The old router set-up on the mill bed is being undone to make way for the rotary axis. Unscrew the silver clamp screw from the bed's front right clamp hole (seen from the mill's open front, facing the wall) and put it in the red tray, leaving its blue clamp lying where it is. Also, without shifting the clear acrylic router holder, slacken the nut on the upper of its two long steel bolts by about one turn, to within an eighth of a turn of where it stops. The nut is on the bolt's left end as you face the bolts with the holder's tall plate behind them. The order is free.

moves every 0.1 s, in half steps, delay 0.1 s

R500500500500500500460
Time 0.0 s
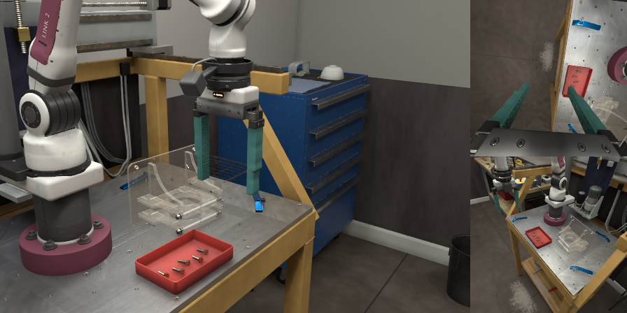C519 R500565404500600500420500559080

R500500500500514500460
R500500500500536500460
R500500500500560500460
R500500500500580500462
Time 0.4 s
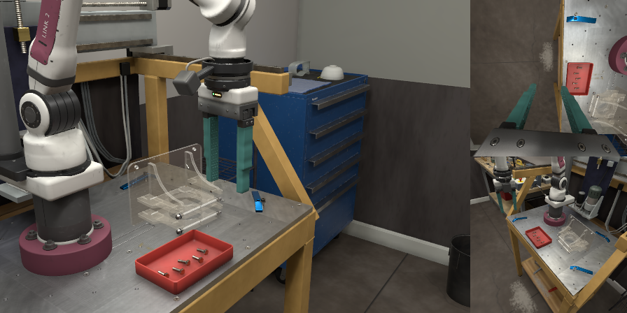C519 R500565404500600500437500578037

R500500500500592500500
R500500500500594500500
R500500500500594500500
R500500500500594500500
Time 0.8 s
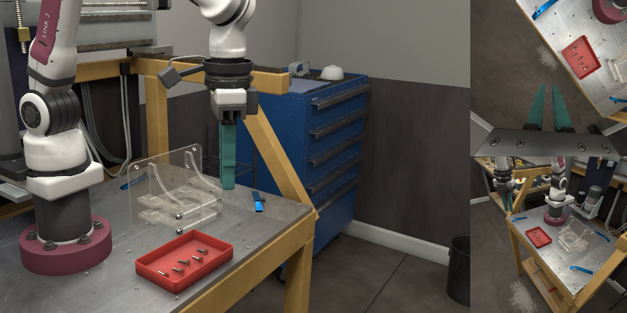C519 R500565404500600499502501600014

R500500500500594500500
R500500500501594498500
R500500500501594498500
R500500500500594500500
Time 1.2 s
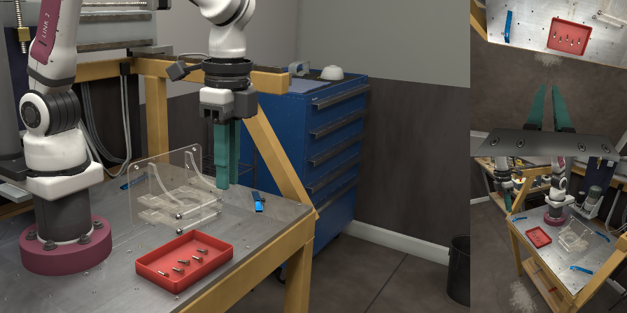C519 R500565404501600500566500575014

R500500500500594500500
R500500500500594500500
R496506512501576506500
R490518527505544514500
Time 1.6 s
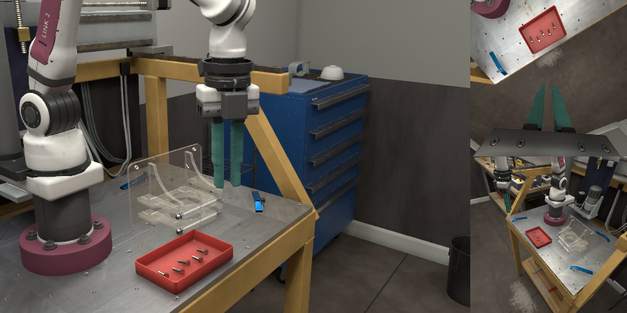C519 R499566405498600500598502519014

R486526542510526520500
R483530550512522524500
R482532551512522524500
R480534550512524524500
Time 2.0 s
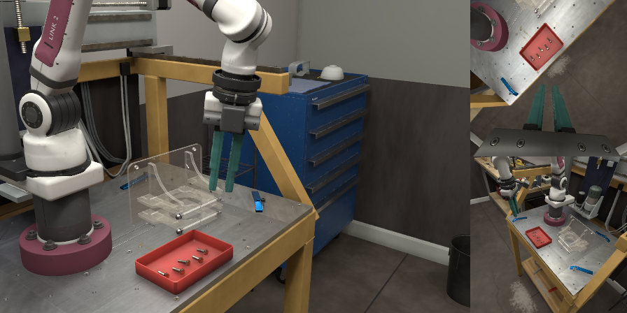C519 R496572415483598509599517501014

R480534550514524525500
R480534550514524525500
R480534550512524524500
R480532550512524524500
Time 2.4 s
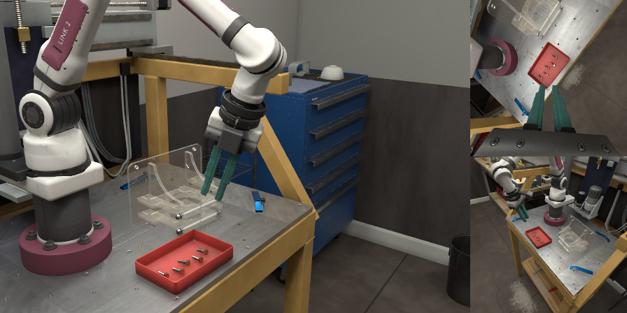C519 R492580426468592523592536485014

R480532550514524525500
R478534549512524524500
R477534548511524526500
R478534546511524526500
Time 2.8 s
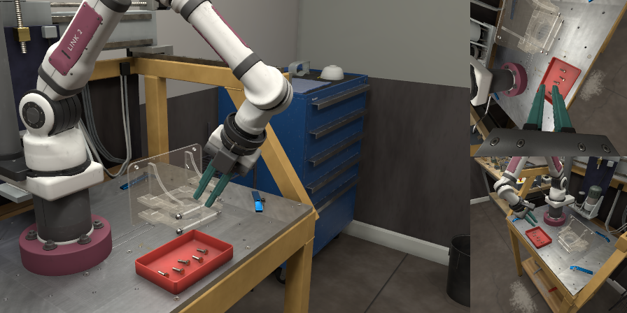C519 R487587437456582537580555474014

R478536546512524524500
R476536545512524524500
R475536544512524524500
R474536545512524524500
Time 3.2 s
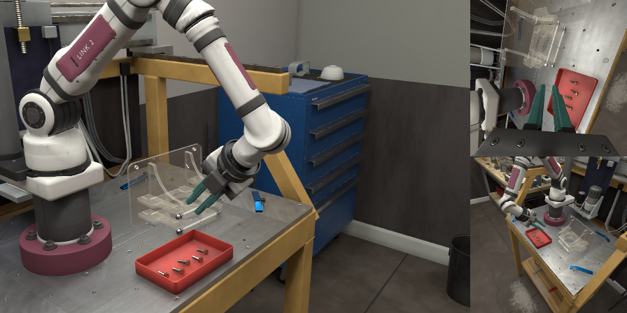C519 R482595448450569553562571467014

R472536544512524524500
R470536540512524524500
R472536537510520520500
R474532531506514512500
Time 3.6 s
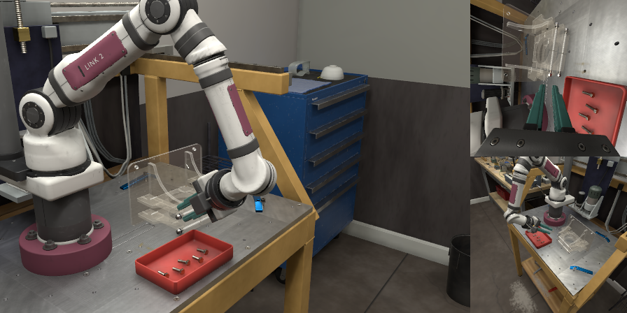C519 R476603457449554567542583465014

R479524522501508506500
R484518515
R491510508500500500500
hold
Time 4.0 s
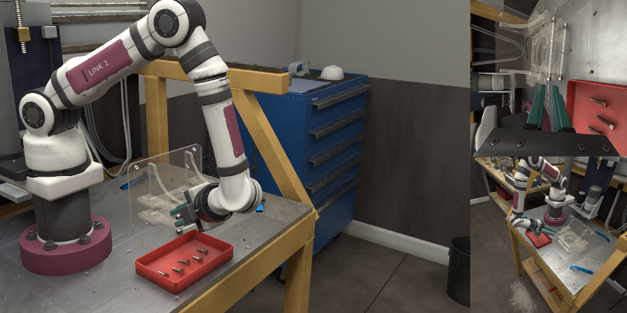C519 R472607461450552569539585464014

R500500500
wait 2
R498502503
R495504506502500501500
R493508510503500502500
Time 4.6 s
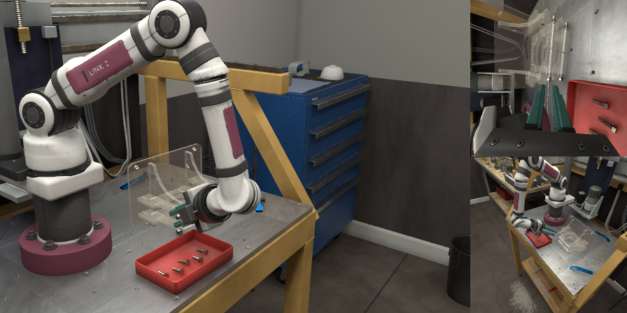C519 R472608461450552569538585464014

R492510511505500504500
R492508511504500505500
R494506508
R496504505502500501500
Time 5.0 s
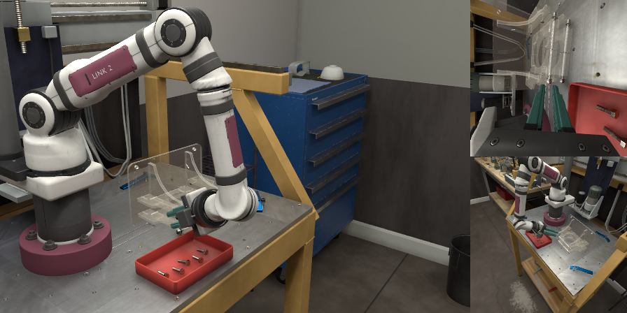C519 R470610464448548570536587467014

R498502503
hold
hold
hold
R500500503498500499500
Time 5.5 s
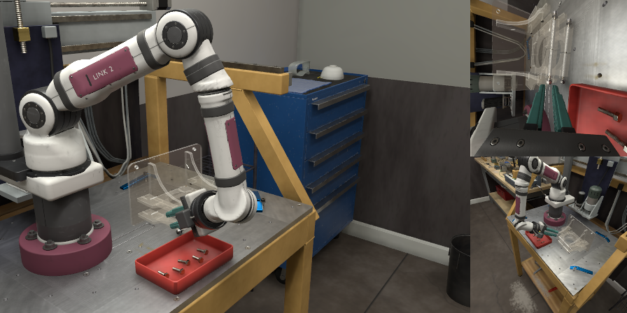C519 R470610464448548571536587467014

R502502504
R503502502498500499500
R503502502
hold
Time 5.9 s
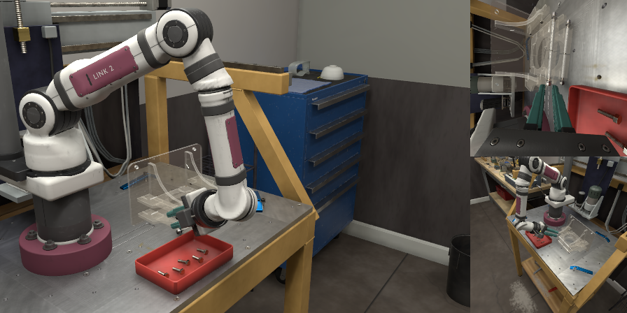C519 R470610465448549570537587466014

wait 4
R500498500500500500496
R500498500500500500486
hold
hold
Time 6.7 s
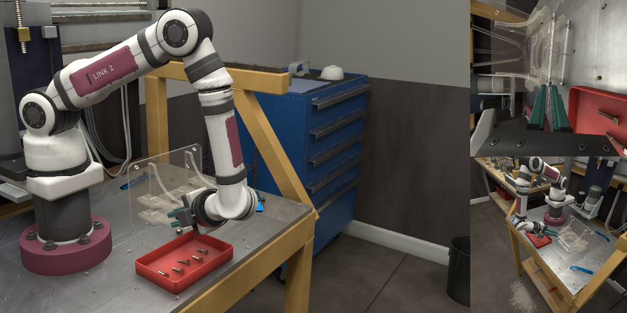C519 R470610465448549570536587466010

hold
R500500500500500497500
R500500500495500494500
R500500500488500486500
R500500500483500480500
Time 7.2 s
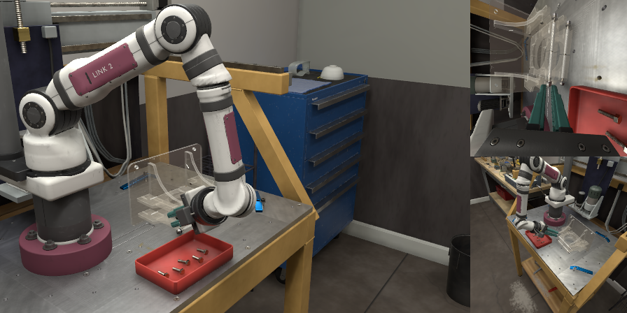C519 R470610465451555568541583463010

R500500500478500476500
R501502498476498475500
R501502498478498473500
R501500498478498473500
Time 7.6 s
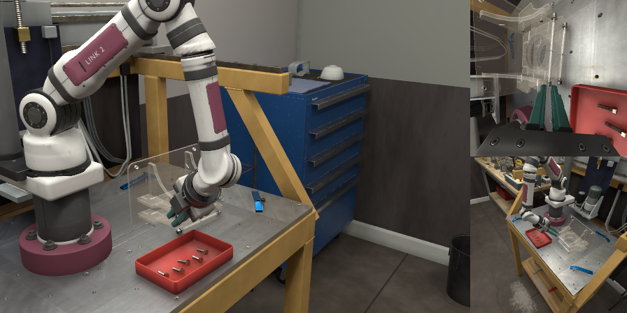C519 R471611465463573557555567450010

R500500500476498475500
R500500500476500475500
R500500500479500474500
R501500498481498478500
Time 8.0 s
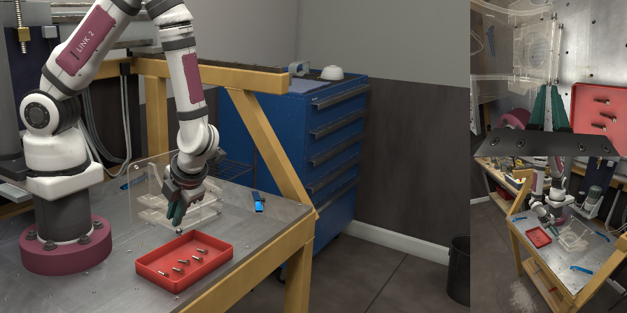C519 R471611464479588543565545439010

R501500498483498480500
R502500501486498485500
R500500500490498490500
R500502500495500494500
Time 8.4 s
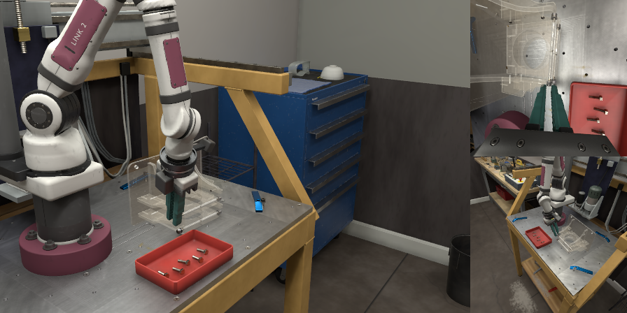C519 R471611464489594533570531436010

hold
hold
hold
R499500502513502500500
R499500502524506498510
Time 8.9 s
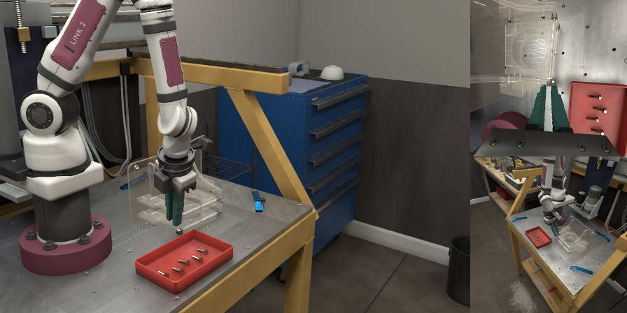C519 R471611464491594533570530436010

R499500502517506498503
R500500500507502500500
R497500498510500507500
R494500495516502512500
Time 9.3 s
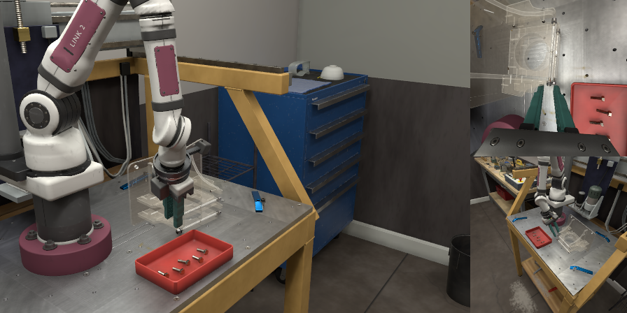C519 R471611464492589544569537438013

R495500496518502519500
R497500498518498526500
R498498499518496529500
R497498500520496530500
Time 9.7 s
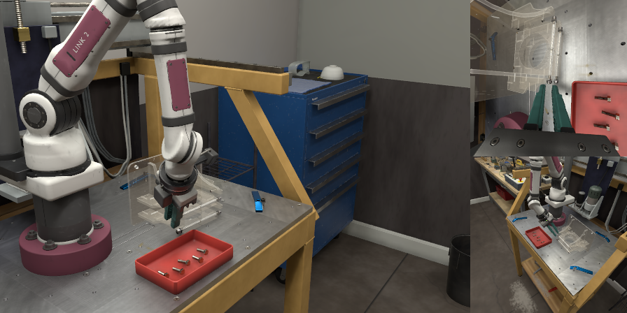C519 R470611464479580556561556444013

R497498500521498528500
R500498500520498527500
R500500500520496527500
R497500500520496527500
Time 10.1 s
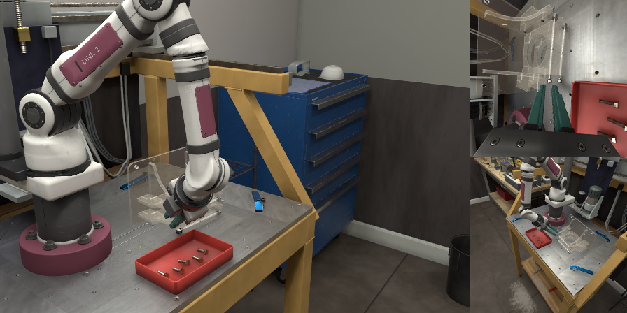C519 R470610464462564567548576456013

R497498500520496527500
R500498500521496528500
R502498501521496528500
R499498502521496526500
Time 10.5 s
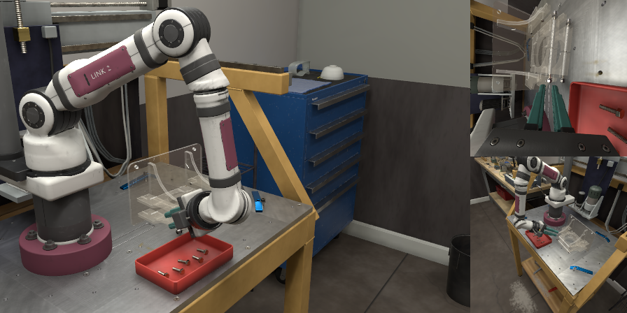C519 R469610464448542574532590471013

R500498503517496520500
R502500504514498515500
R504500505508500509500
R504500505
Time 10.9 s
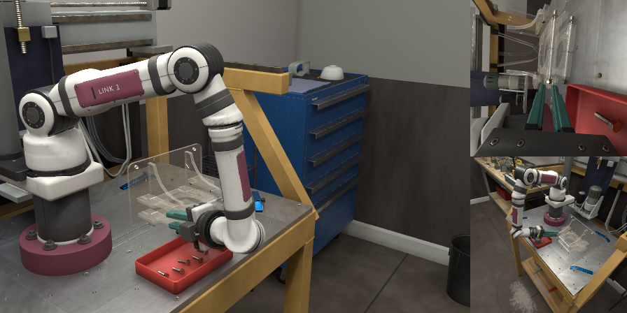C519 R470610464441525577519597483013

R502502504
R503502502
hold
hold
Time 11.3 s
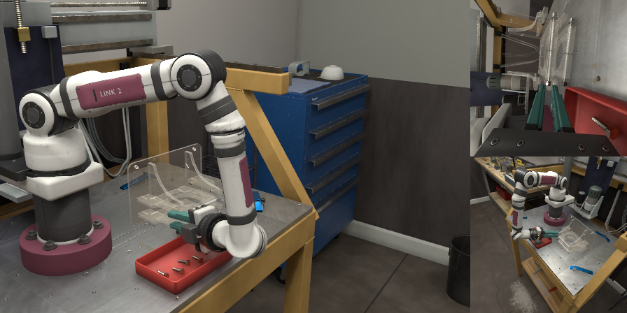C519 R470610465441524577519597483013

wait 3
R500500500500500500497
R500498500500500500487
hold
R500500500
hold
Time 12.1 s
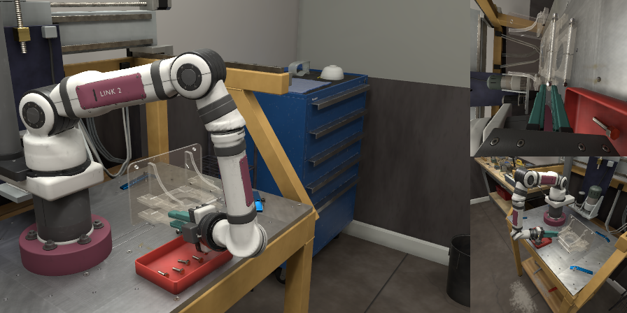C519 R470610465441524577519597483010

R500500500498500499500
R500500500494500495500
R500500500487500488500
R500502500483500480500
R501502498478500476500
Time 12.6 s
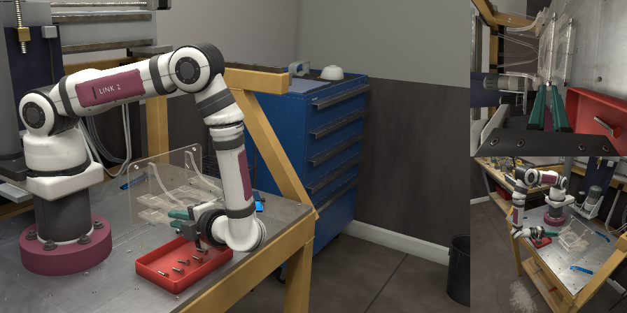C519 R470610465443533575524594477010

R501502498476500475500
R501502498478498473500
R501502498476498472500
R501502498478498473500
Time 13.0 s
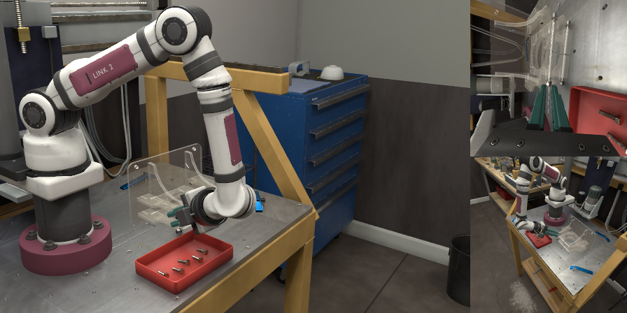C519 R470610465452556568542582462010

R501502498478498473500
R501502498478498473500
R500502497476498475500
R501502498476498475500
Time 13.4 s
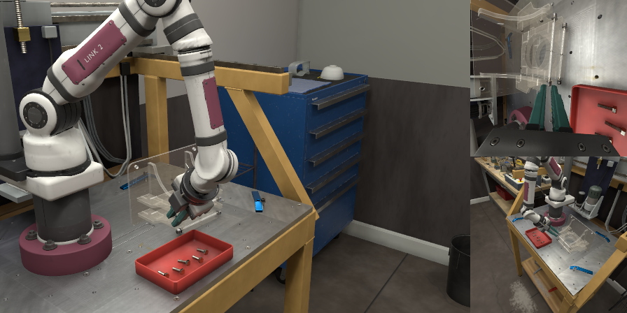C519 R470610465465575556556564448010

R501502498476498475500
R501502498479498474500
R501500498480498477500
R501500498483498482500
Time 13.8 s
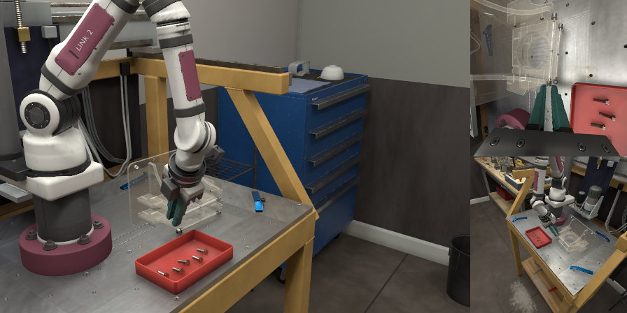C519 R471611465481589541567543439010

R500500500486498485500
R498500499490500487500
hold
R500500500498498499500
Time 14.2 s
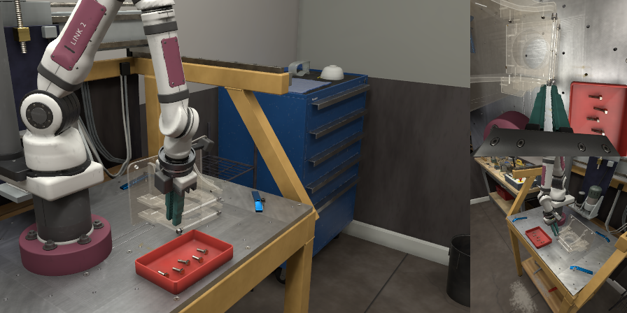C519 R471611464491594533570529435010

hold
hold
R499502502513502500500
R499502502524506498510
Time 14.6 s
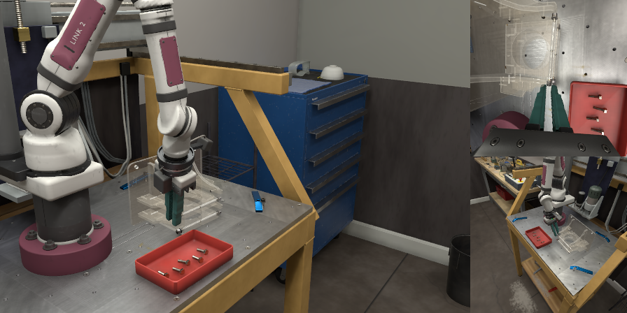C519 R471611464490594534570530436010

R502500501517506498503
R500500500507502500500
R497500498508500506500
R494500495514502511500
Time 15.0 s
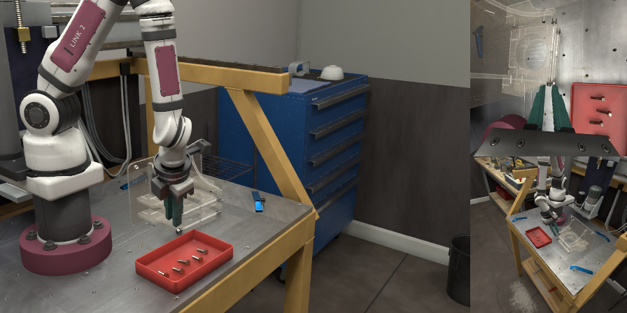C519 R471611464492589545569537438013

R495500496518502519500
R496500499520498527500
R498498499520496530500
R500498500518498529500
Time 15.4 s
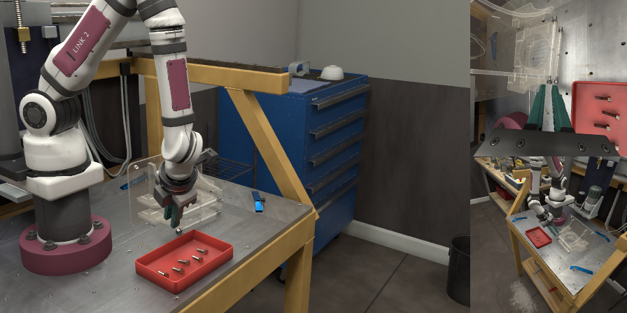C519 R470611464478580557561556445013

R499500502520498527500
R499500502520496527500
R498498499520496527500
R498498499521496528500
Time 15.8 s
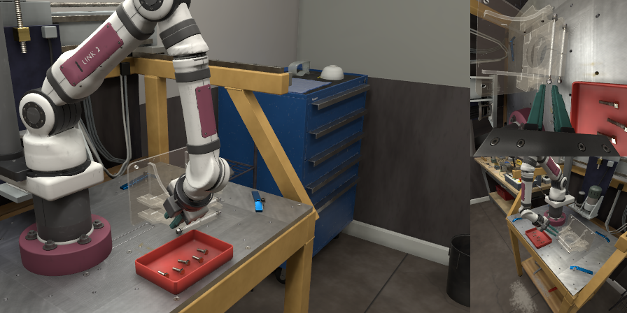C519 R469610464461564567549575456013

R499498502521496528500
R499498502520496527500
R500498500520496527500
R500500500521496526500
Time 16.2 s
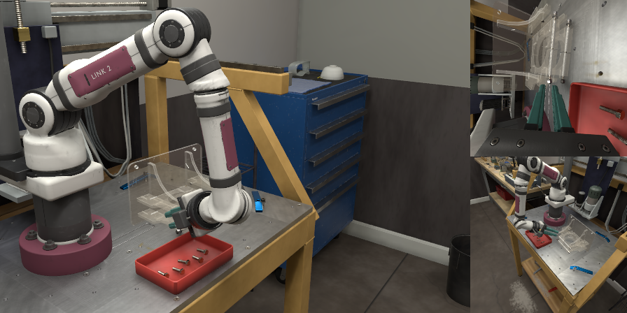C519 R469610464448543574532590471013

R500500503519498522500
R502498504512498517500
R504500505507498508500
R504500505503500502500
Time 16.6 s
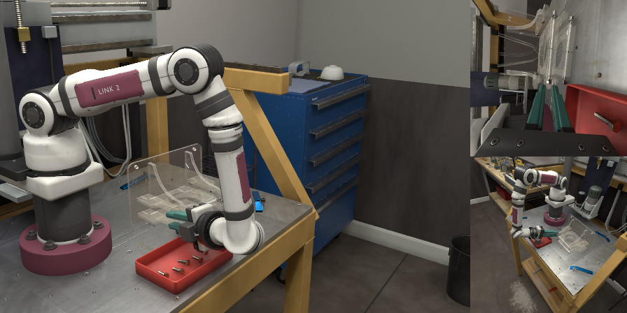C519 R470610464441526577519597482013

R502500504
R503502502
hold
hold
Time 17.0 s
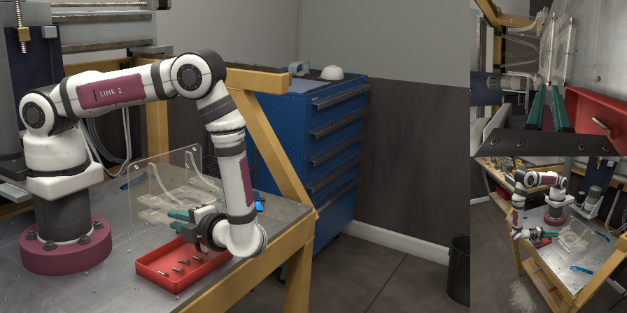C519 R470610465441524577518597483013

hold
hold
hold
R502500501
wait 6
R500498500500500500497
R499498502500500500487
hold
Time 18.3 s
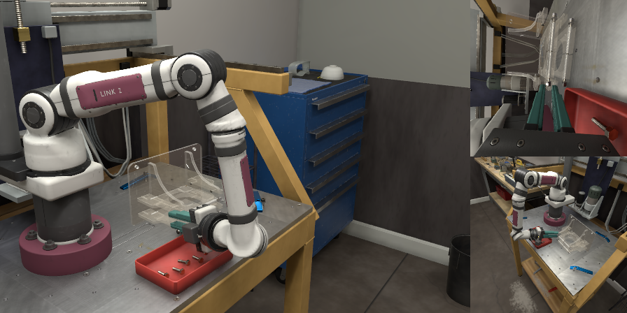C519 R470610465441525577518597483010

hold
hold
R500500500498500499500
R500500500495500494500
R500500500488500486500
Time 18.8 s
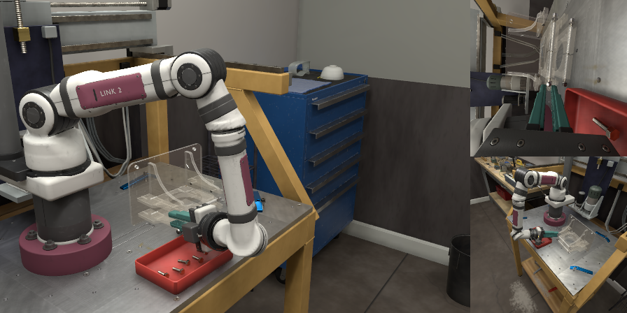C519 R470610465441527577520596482010

R500502500483500480500
R501502498478500476500
R501502498476500475500
R501502498478500473500
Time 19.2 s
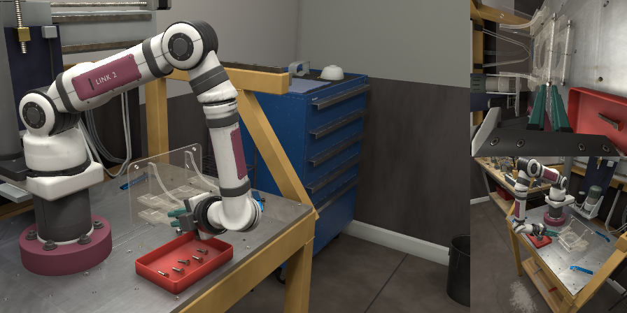C519 R470610465448547571535588467010

R501502498478498473500
R501502498476498475500
R500500497476498475500
R500500497478498473500
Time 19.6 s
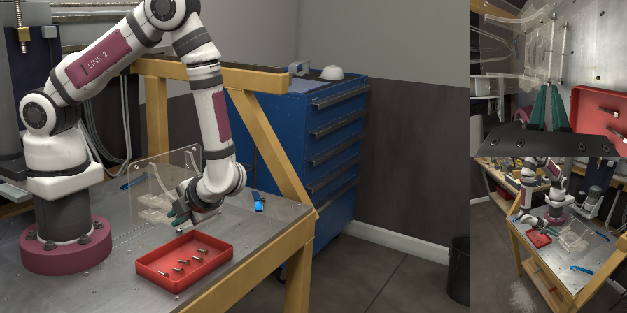C519 R470610465459568561551572453010

R501502498478498473500
R501502498478498473500
R501500498476500475500
R501500498476500475500
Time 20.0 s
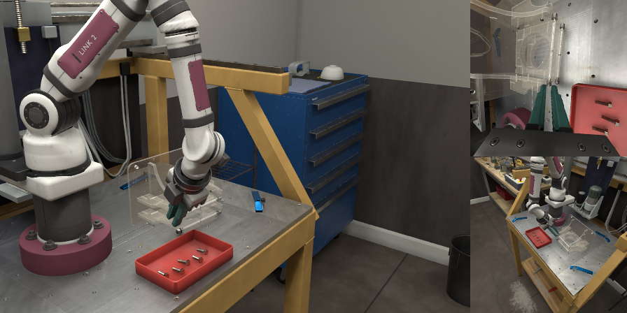C519 R471611465475585547563551442010

R501500498480498477500
R500500500484498481500
R500500500486498485500
R500500500488498489500
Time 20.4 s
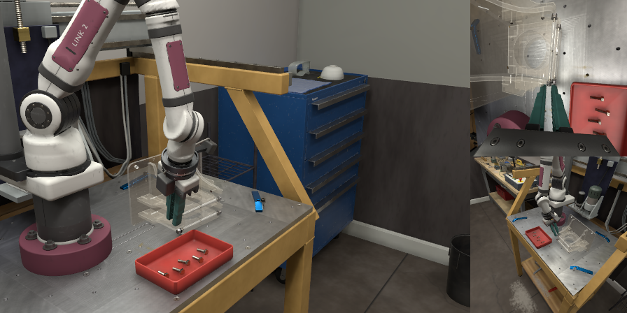C519 R471611464488593535570533436010

hold
hold
R498502499
hold
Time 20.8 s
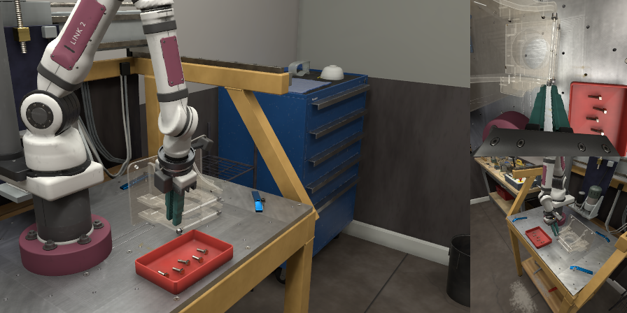C519 R471611464490594533570530436010

hold
R499500502511504498500
R499500502522506497510
R502500501517504498504
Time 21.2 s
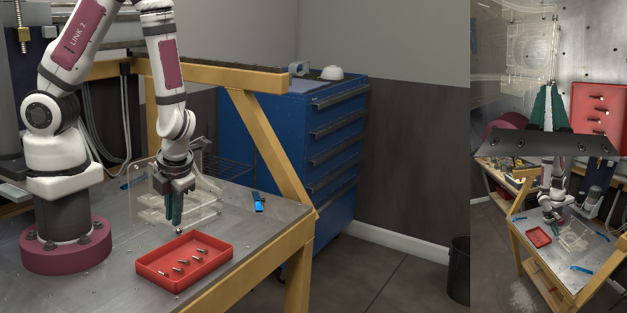C519 R471611464492591541570535437010

R500500500507502500500
R497500498508502506500
R495500494516502512500
R496500495518502519500
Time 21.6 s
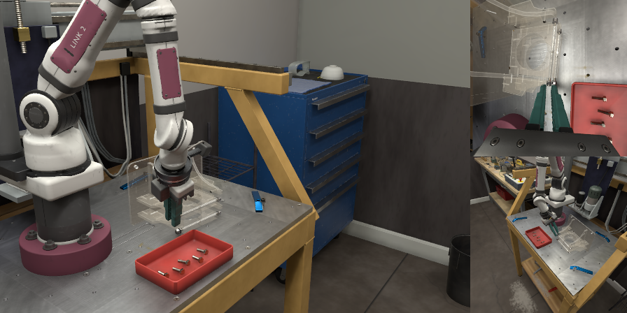C519 R470611464489587549567543440014

R496500499518500526500
R497498500518498529500
R497498500520496530500
R499498502521496528500
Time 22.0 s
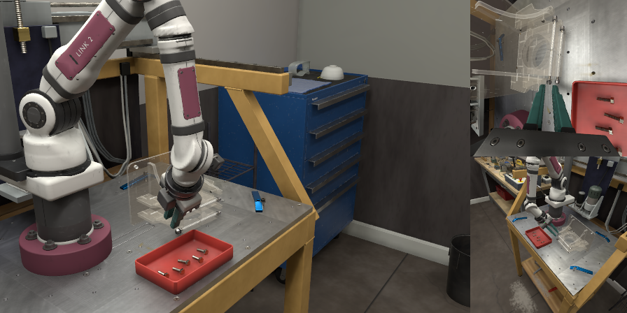C519 R469611464471574561557564448014

R500498500520498527500
R498500499520498527500
R500500500520496527500
R499498502521496528500
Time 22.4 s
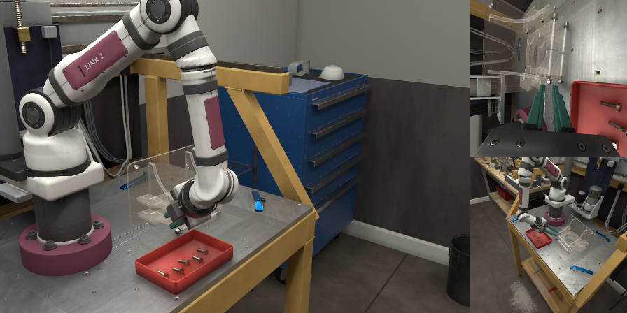C519 R469610464456556570543582461014

R499498502521496528500
R500498500521496526500
R500498500521496526500
R500498503518496523500
